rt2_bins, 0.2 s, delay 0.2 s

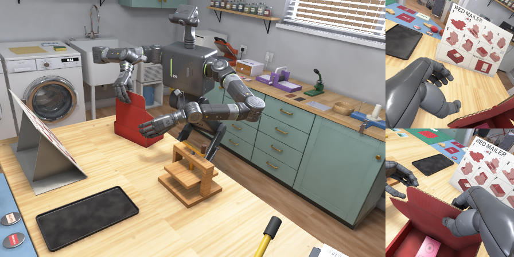R 498 -12 997, 0 38 -92, 99 10 4, 0, tips 17 41 123, 21 53 125, 5 52 124, -13 50 121, -28 49 109. L 554 142 939, 1 -87 -50, -100 -1 1, 43, tips 15 -18 124, 21 -76 126, 4 -76 126, -12 -77 122, -27 -79 109. Base. Camera 1421 884 1522, -77 -44 -46, -54 84 10

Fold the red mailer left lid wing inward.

0 128 128 128 128 128 128 255 128 128 128 128 128 128 128 128 128 128 128 128 128 128 128 114 127 129 123 127 129 140 128 128 129 128 128 128 128 128 128 128 128 128 128 128 128 128 128 128
